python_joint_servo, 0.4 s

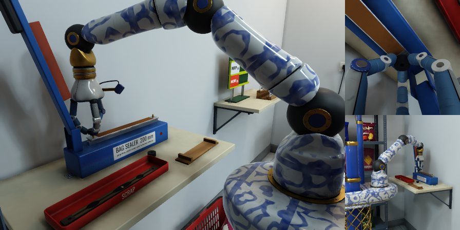R joints -11 44 23 65 -16 75 -77, 583 226 966, -1 0 -100, -33 94 0, 21, tips 0 -19 146, 15 9 146, -16 9 146. Torso joints 491. Base. Camera -2 558 1194, 61 -74 -29, -77 -64 -1
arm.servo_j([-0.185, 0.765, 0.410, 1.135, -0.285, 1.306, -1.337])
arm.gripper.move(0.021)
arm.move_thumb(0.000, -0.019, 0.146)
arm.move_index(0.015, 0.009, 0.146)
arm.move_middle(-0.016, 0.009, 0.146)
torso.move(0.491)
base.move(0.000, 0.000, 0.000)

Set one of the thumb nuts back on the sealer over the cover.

arm.servo_j([-0.181, 0.763, 0.406, 1.154, -0.278, 1.283, -1.314])
arm.gripper.move(0.006)
arm.move_thumb(0.000, -0.005, 0.140)
arm.move_index(0.000, -0.002, 0.137)
arm.move_middle(0.000, -0.001, 0.137)
